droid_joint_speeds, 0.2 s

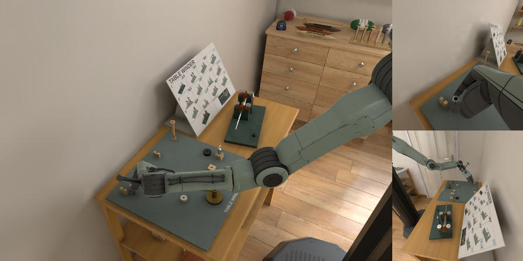R joints -24 40 50 -46 -74 118, 817 160 60, 50 9 -86, 22 -97 3, 6, tips 19 37 149, 21 72 151, 7 52 89, -13 49 79. Torso joints 673. Base. Camera 332 761 976, 26 -70 -66, -94 -34 -2

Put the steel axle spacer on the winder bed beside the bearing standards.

[0.00, 0.00, 0.00, 0.00, 0.00, 0.00, 1.00, 0.005, 0.029, -0.013, 0.010, -0.050, -0.017, 0.000, 0.000, -0.012, 0.000, -0.001, -0.015, 0.000, 0.000, 0.000, 0.00]
